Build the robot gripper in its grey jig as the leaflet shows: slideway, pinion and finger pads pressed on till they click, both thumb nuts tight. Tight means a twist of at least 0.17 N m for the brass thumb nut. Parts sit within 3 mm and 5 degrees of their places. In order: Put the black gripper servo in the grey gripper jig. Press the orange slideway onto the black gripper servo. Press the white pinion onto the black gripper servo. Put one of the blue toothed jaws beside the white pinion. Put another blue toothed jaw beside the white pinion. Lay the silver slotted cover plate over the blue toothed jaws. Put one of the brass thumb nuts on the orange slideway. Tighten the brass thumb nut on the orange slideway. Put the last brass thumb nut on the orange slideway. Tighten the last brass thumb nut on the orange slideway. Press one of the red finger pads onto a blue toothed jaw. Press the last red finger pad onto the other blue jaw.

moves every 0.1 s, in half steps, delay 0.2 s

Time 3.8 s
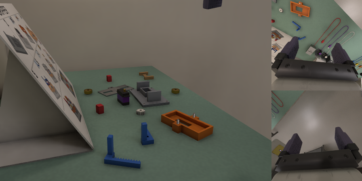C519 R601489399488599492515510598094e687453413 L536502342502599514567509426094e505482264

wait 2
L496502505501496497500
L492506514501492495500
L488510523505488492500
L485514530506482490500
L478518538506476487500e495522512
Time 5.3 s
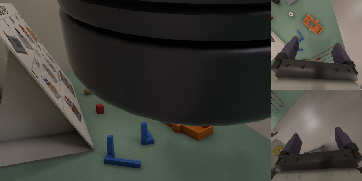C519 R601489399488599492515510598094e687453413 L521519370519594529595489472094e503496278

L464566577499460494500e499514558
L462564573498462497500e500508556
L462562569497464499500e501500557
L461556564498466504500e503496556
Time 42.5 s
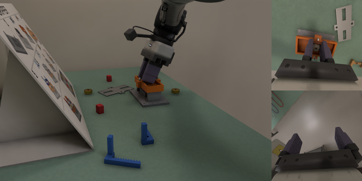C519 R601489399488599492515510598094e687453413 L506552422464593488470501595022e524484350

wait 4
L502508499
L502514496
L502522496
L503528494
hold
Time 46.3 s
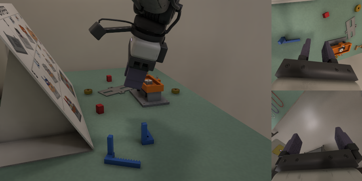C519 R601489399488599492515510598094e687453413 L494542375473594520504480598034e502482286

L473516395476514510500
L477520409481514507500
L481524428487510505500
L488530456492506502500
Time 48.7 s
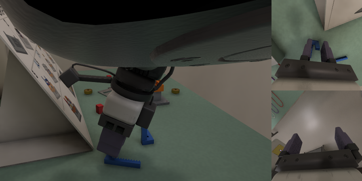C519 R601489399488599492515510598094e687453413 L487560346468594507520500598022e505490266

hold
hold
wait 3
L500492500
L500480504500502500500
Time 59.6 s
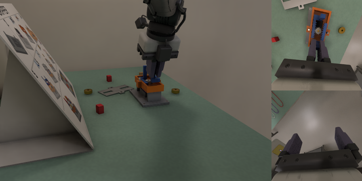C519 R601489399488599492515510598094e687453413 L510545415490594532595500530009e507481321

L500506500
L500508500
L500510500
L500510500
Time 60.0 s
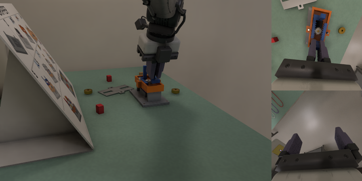C519 R601489399488599492515510598094e687453413 L510546414490594533595500530009e507482321

L500510500
L500510500
L500508500
L500504500
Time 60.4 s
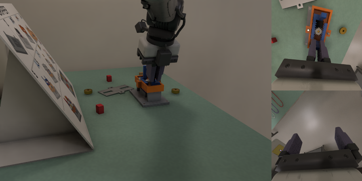C519 R601489399488599492515510598094e687453413 L510549415490594532595500530009e507483321

hold
hold
L500502500500500500512
hold
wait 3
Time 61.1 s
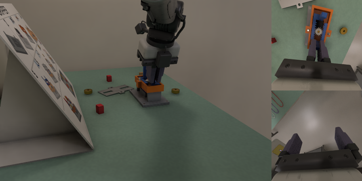C519 R601489399488599492515510598094e687453413 L510549415490594533595500530009e507483321

hold
hold
hold
L500480500500500500540
L500462500500500500540
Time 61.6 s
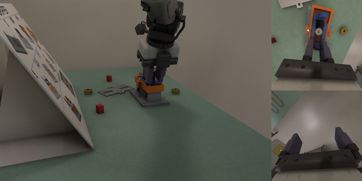C519 R601489399488599492515510598094e687453413 L510549415490594532595500530021e507483321

L500458500500500500540
L500466500500500500540
L502478499500500500540
L502494499500500500540
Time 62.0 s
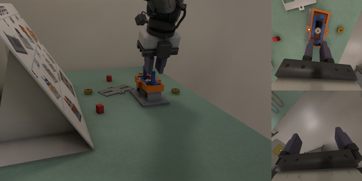C519 R601489399488599492515510598094e687453413 L510541415490594533595500530028e507481320

L500500500
hold
hold
hold
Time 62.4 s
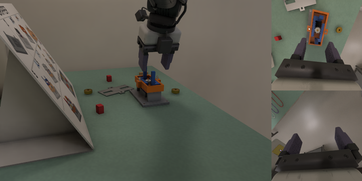C519 R601489399488599492515510598094e687453413 L510540414490594533595500530064e507480320

hold
B504500500
B515500500
B530499500
B543498500
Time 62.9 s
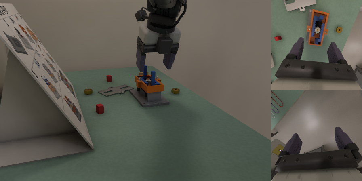C519 R601489399488599492515510598094e686453416 L510541415490594532595500530068e506480322

B552498500
B555499500
B552499500
B543498499
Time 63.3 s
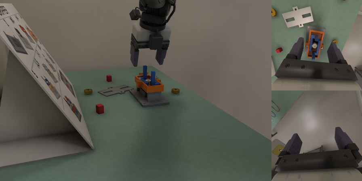C519 R594489422488599492515510598094e680453436 L503540438490594533595500530068e500480343

B530499499
B514500500
hold
hold
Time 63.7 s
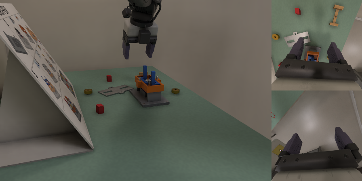C519 R590488436488599492515509598094e675453450 L499540452490594533595500530068e495480356

hold
hold
hold
hold
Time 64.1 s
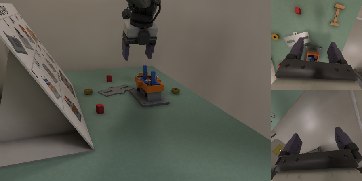C519 R590489435488599492515510598094e676453449 L499540450490594533595500530068e496480356

hold
hold
hold
L494494497500488496500
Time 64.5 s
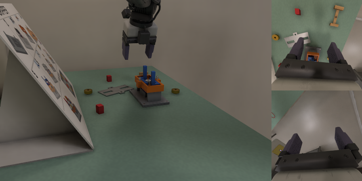C519 R590489434488599492515510598094e676453449 L499540450490594533595500530068e496480356

L488490491498472489500
L479490484496456486500
L474492480497442483500
L472498480496432481500
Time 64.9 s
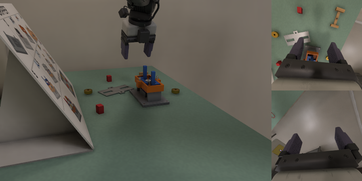C519 R590489435488599492515510598094e676453449 L497539449490595530587494548068e495480355

L469502479496428481500
L469506479498426480500e499496494
L470508476498426480500
L468510477497426483500
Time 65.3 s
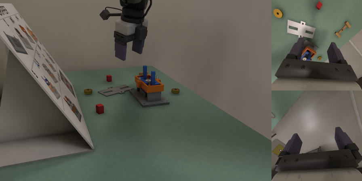C519 R590489435488599492515510598094e676453449 L491539444490597523555486583068e495480353

L470516476495426484500
L471520478493426483500
L471524478491428484500
L471532478489428486500
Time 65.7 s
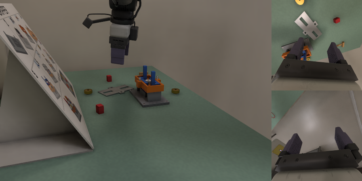C519 R590489435488599492515510598094e676453449 L484542439493599514492486599068e494481352

L473542479488432488500
L480554482488442491500e506518518
L485560486489456493500e508518521
L490556492495476496500
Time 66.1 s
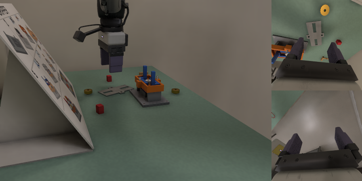C519 R590489435488599492515510598094e676453449 L478551434498600503443497582068e495485355

L496544498499490498500
L499524498
hold
hold
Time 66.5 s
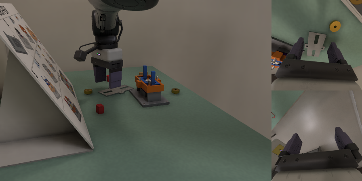C519 R590489435488599492515510598094e676453449 L477561433501600500434500575068e496489358

L500510500
L502520499498502501500
L502524499
L500520500
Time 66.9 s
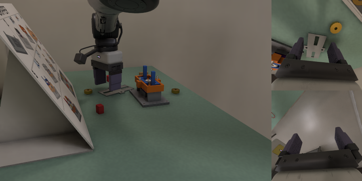C519 R590489435488599492515510598094e676453449 L477563433500600500434500576068e496490358

L500512500
hold
hold
L500500500500500500460
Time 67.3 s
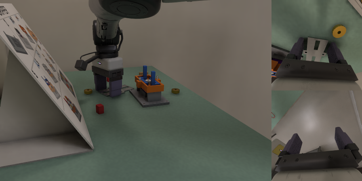C519 R590489435488599492515510598094e676453449 L477566433500600499435500576068e496491359

L500500500500500500460
L500500500500500500460
L500500500500500500460
L500500500500500500460
L500500500500500500490
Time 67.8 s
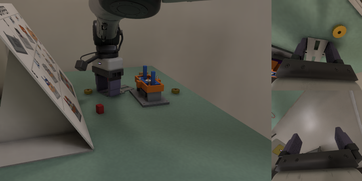C519 R590489435488599492515510598094e676453449 L477566433500600499435500576050e496491359

L500500500500500500490
L500500500500500500490
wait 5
L500492500
L500480500
L503454501
L509426499
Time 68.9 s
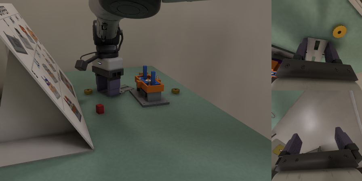C519 R590489435488599492515510598094e676453449 L477564433500600499435500576049e496490358

L524404497
L540398497500506500500
L551416496504530502500
L555442495505556504500e495470475
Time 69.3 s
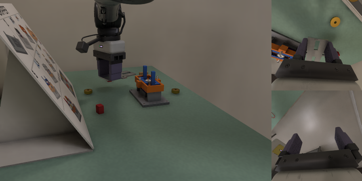C519 R590489435488599492515510598094e676453449 L482545432499600500436500577049e495482353

L549464497504572507500e497476483
L538480498502580508500
L531490498501580506500
L530492499501578506500
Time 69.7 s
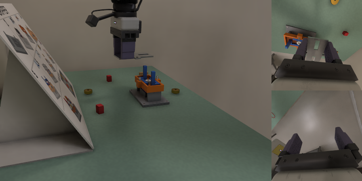C519 R590489435488599492515510598094e676453449 L491536432496600504474495597049e494477349

L528496497499580505500
L527498498496580505500
L524502497495580503500
L524504497493580500500e502496508
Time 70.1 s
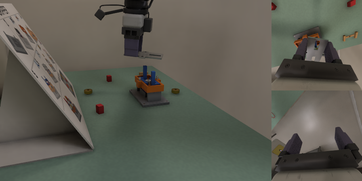C519 R590489435488599492515510598094e676453449 L498534431494600507535496594049e493478347

L521508497490578499500e503496510
L520510498492572498500e502500508
L517516497494562497500
L515520498495548499500
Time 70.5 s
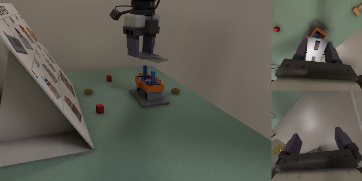C519 R590489435488599492515510598094e676453449 L503536431497600503582500557049e494478349

L509526499497528499500
L503526501
L500514500
hold
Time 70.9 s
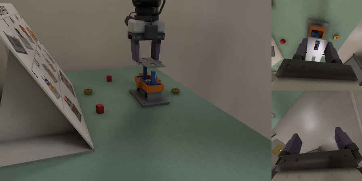C519 R590489435488599492515510598094e676453449 L505541430499600501595501530049e494480351

hold
L500500500
L500504500
L500506500
L498508501
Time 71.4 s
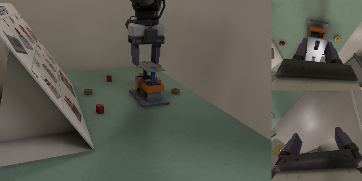C519 R590489435488599492515510598094e676453449 L506542430499600501595501530049e494480351

L498510501
L500510500
L500510500
L500510500
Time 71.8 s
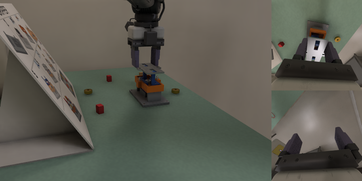C519 R590489435488599492515510598094e676453449 L505544430499600501595501530049e494481351

L500510500
L500510500
L500510500
L500510500
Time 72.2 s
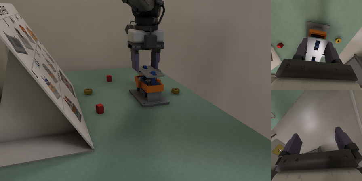C519 R590489435488599492515510598094e676453449 L505547430499600501595501530049e494482351

L499510498
L499510498
L500510500
L500510500
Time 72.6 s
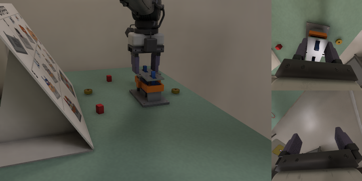C519 R590489435488599492515510598094e676453449 L505549430499600501595501530049e494483351

L500510500
L500512500
L500510500
hold
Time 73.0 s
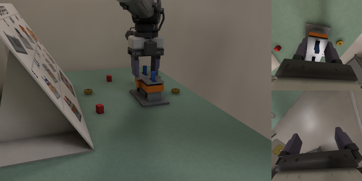C519 R590489435488599492515510598094e676453449 L505551430499600501595501530049e494484352

L498502501500502500500
hold
hold
L500502500500500500512
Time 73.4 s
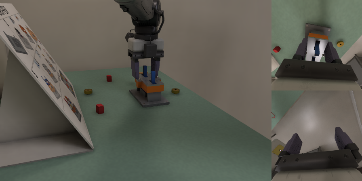C519 R590489435488599492515510598094e676453449 L505552430500600500595500530049e494484352

hold
hold
hold
hold
hold
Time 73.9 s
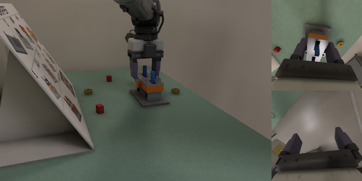C519 R590489435488599492515510598094e676453449 L505552430500600500595500530061e494484352

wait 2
L500480500
L503458501500498500500
L515436503503494501500
L535428505504486502500e501466495
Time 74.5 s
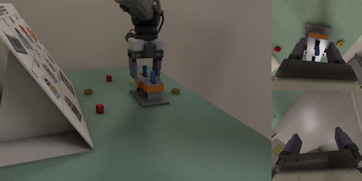C519 R590489435488599492515510598094e676453449 L505549430500600500595500530061e494482352

L567452507504472502500e506468510
L592490511503462501500
L589538510499466498500
L570570508495474496500
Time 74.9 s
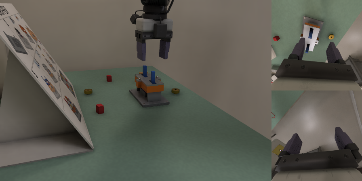C519 R590489435488599492515510598094e676453449 L519538432497600503588501548061e495477354

L543582502495482496500
L522576501498490497500
L507562500
L503544501
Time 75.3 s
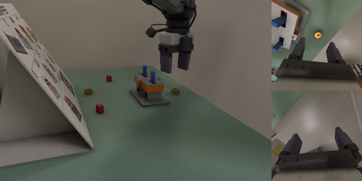C519 R590489435488599492515510598094e676453449 L530554433500600500580500561061e498483362

L500522500
L500508500
hold
hold
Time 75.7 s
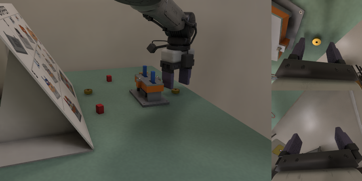C519 R590489435488599492515510598094e676453449 L530560433500600500580500561061e498486363

L500508500500500500482
L500518500e503502505
L499522498e502504508
L498520501
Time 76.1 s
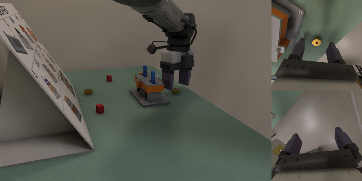C519 R590489435488599492515510598094e676453449 L530562433500600500580500561056e498487364

hold
L500504500
hold
hold
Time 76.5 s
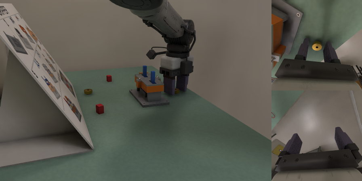C519 R590489435488599492515510598094e676453449 L530565433500600500580500561043e499488364

L500500500500500500460
L500500500500500500460
L500500500500500500460
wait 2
L500500500500500500464
hold
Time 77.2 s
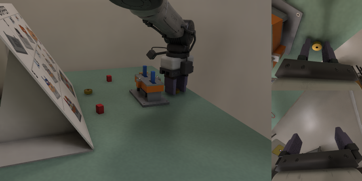C519 R590489435488599492515510598094e676453449 L530565433500600500580500561027e499488364

hold
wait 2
L500492500
L500480500500498500500
L496454498501494502500
